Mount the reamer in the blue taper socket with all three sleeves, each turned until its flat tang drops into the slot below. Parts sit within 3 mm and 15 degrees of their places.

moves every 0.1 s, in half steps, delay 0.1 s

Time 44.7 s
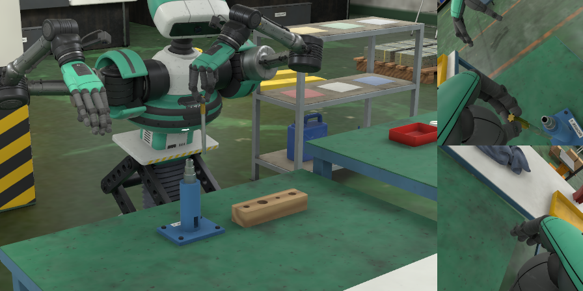C517 R431607641499600500561501421096t515488623i521606624m504606625r487607622l472604602e366603710 L490603685496600501583503556003t515462624i524443626m506445625r490458556l478458551e560589757

L467492481498520502500
L480502489498516502500
hold
L498500500498502500500
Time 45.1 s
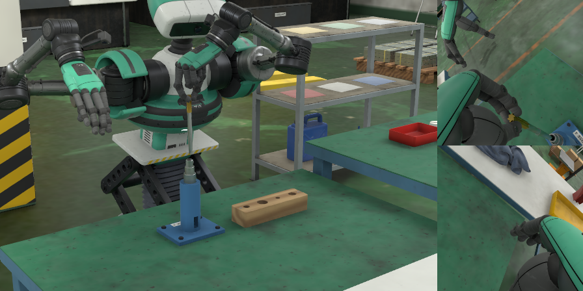C517 R431607641499600500561501421096t515488623i521606624m504606625r487607622l472604602e366603710 L485602682495600501589504545003t515462624i524443626m506445625r490458556l478458551e553590752

hold
L500498500
hold
L502504500500498502500
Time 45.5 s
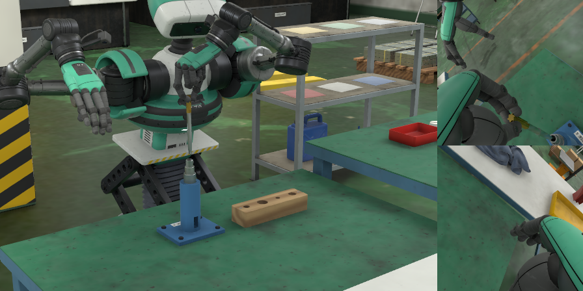C517 R431607641499600500561501421096t515488623i521606624m504606625r487607622l472604602e366603710 L485602682495600500589505545003t515462624i524443626m506445625r490458556l478458551e553590752

L502510500501496504500
L502514500
L502516502
L500516502500500502500
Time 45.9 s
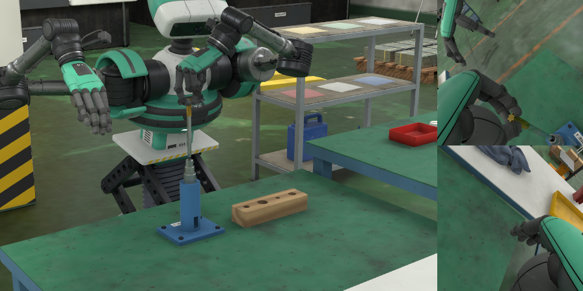C517 R431607641499600500561501421096t515488623i521606624m504606625r487607622l472604602e366603710 L485605682493600500588506547003t515462624i524443626m506445625r490458556l478458551e555592753

L500514500
L500508500t502490497i499508497r500499499
hold
hold
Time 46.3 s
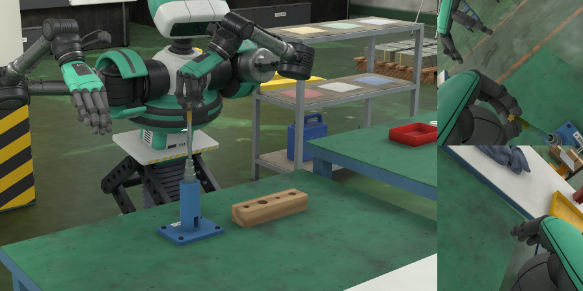C517 R431607641499600500561501421096t515488623i521606624m504606625r487607622l472604602e366603710 L485607682492600500588507547003t515462624i524444625m506445625r490457556l478458551e556594753

L498516502498498500500
L498532502e515510508
L500540502
L502536500
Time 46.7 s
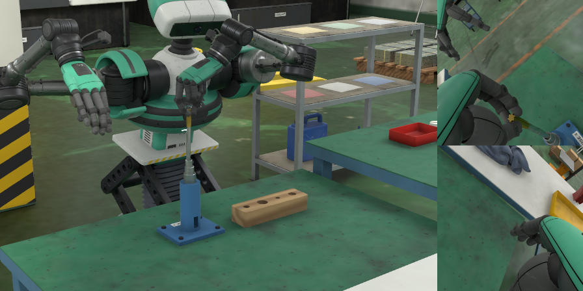C517 R431607641499600500561501421096t515488623i521606624m504606625r487607622l472604602e366603710 L485614682492600500588507547003t515462624i524444625m506445625r490457556l478458551e558596754

L500532500
L500528502
L500522502
L500518500
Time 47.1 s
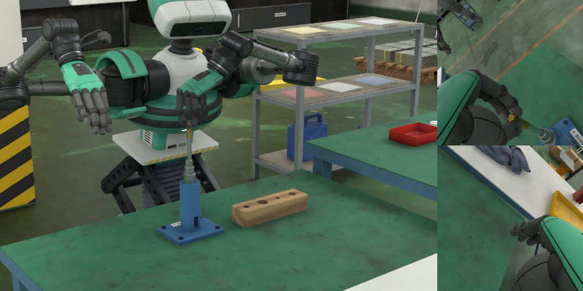C517 R431607641499600500561501421096t515488623i521606624m504606625r487607622l472604602e366603710 L485620682492600500588507547003t515462624i524444625m506445625r490457556l478458551e560600754

L500512500
L500508500
L500504500
L500502502500500498500
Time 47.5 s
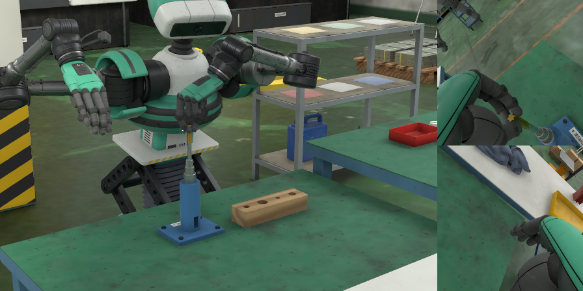C517 R431607641499600500561501421096t515488623i521606624m504606625r487607622l472604602e366603710 L485622682492600499588507547002t515462624i524444625m506445625r490457556l478458551e560601754

hold
L500502500
Lt501492498i498505498m500503499
Lt500497499i499502499m500501499
L500500500t500501500i500499500m500499500
Lt500501500i500499500m500499500
Lt500502500i500498500m500498500
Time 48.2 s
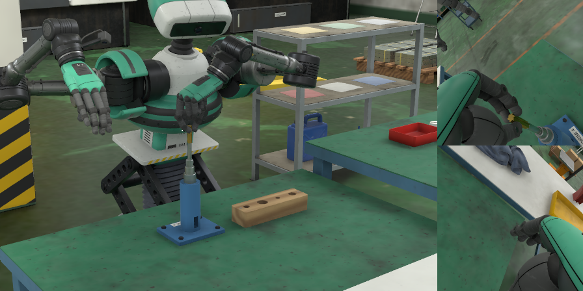C517 R431607641499600500561501421096t515488623i521606624m504606625r487607622l472604602e366603710 L485622682493600499588506547006t515464625i524442625m506444625r490457556l478458551e560601754

Lt500502500i500498500m500497500
Lt500506500i500495500m500493500r500501501l500501501
Lt500511500i500490500m500489501r500501502
Lt500515500i500486500m500485501r500500505l501502505
Lr500501504l501501504
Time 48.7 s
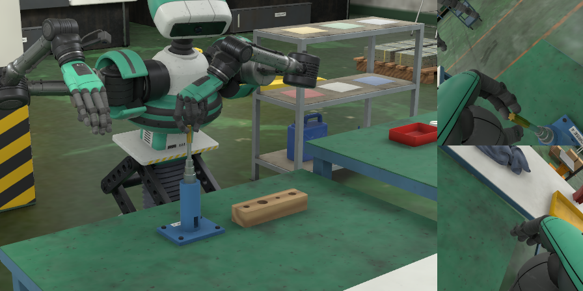C517 R431607641499600500561501421096t515488623i521606624m504606625r487607622l472604602e366603710 L485622682493600499588506547022t515472625i524435625m506435625r490458557l478459552e560601754

Lr500501507l501501506
hold
L500496500t501500500i499500500m500500499r500501504l500501504
L500488502t500505500i499495500m500495500r500500502
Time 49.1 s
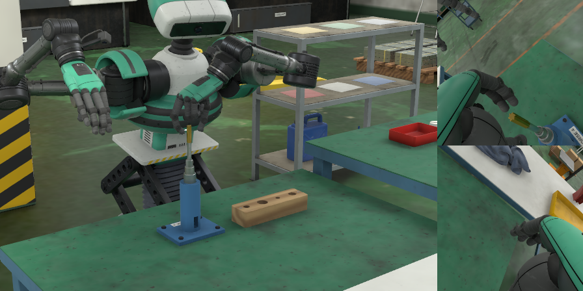C517 R431607641499600500561501421096t515488623i521606624m504606625r487607622l472604602e366603710 L485622682493600499588506547040t515481624i524426625m506426625r490460565l479461559e560601754

L499478504
L502460510t500505500r500500501
L503446520m500498500
L511448547e522476521
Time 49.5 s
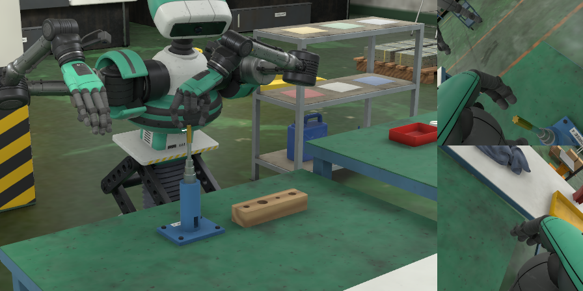C517 R431607641499600500561501421096t515488623i521606624m504606625r487607622l472604602e366603710 L485615683493600499588507547049t515485625i523421625m506421626r490460566l478461560e560597755

L516460574e542482538
L519472582e547490543
L517484572e540498538
L512490551e526500526
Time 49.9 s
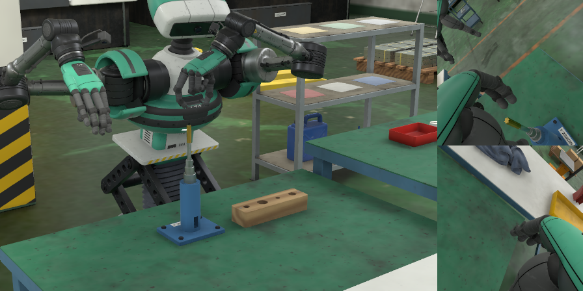C517 R431607641499600500561501421096t515488623i521606624m504606625r487607622l472604602e366603710 L489607698493600499588507547050t515486625i523421625m506420626r490460566l478461560e569595763

L507496531e517500518
L502498516
hold
hold
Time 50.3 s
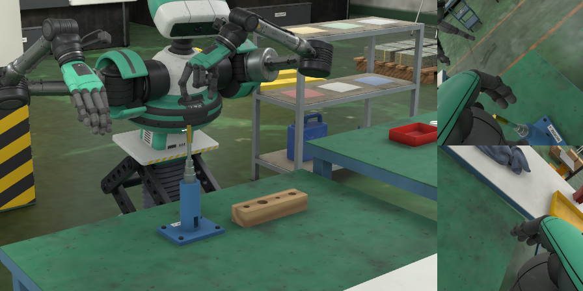C517 R431607641499600500561501421096t515488623i521606624m504606625r487607622l472604602e366603710 L490607704493600499588507547050t515486625i523421625m506420626r490460566l478461560e571595766

hold
hold
hold
hold
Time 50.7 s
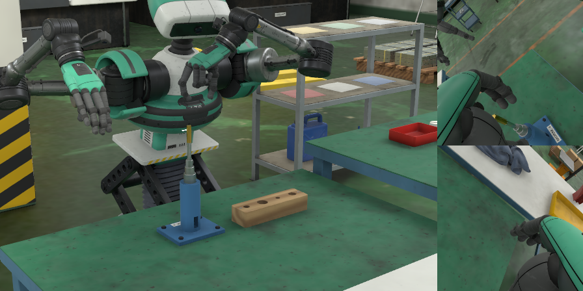C517 R431607641499600500561501421096t515488623i521606624m504606625r487607622l472604602e366603710 L490607704493600499588507547050t515486625i523421625m506420626r490460566l478461560e571595766

hold
hold
hold
hold
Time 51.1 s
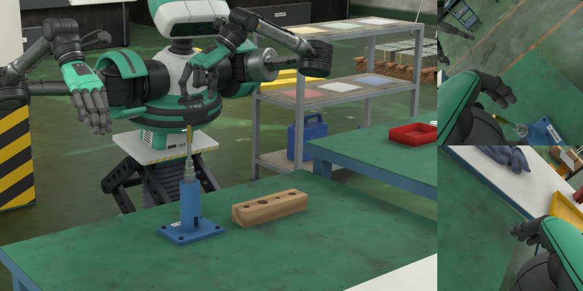C517 R431607641499600500561501421096t515488623i521606624m504606625r487607622l472604602e366603710 L490607704493600499588507547050t515486625i523421625m506420626r490460566l478461560e571595766

done
